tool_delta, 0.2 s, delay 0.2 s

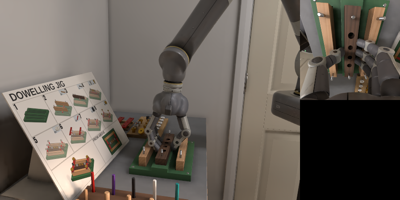R 59 326 781, -7 100 1, -98 -7 21, 26, tips 0 -25 175, 30 24 178, 0 24 178, -30 25 178. Base. Camera 1243, 0 23 97, 100 -2 0

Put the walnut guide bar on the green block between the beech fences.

R500500501500500500507t500496500i500503500m500503500r500503500 B500500500
